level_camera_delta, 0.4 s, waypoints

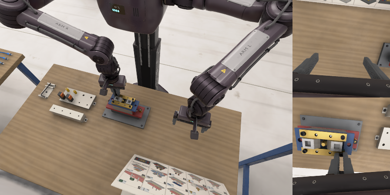R -165 707 430, 0 100 0, -99 0 13, 9. L 159 685 248, 0 100 0, -95 0 31, 110. Base. Camera 857, -2 87 49, 100 3 0

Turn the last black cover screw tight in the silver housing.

R503500499499555500515 L500500500 B500500500
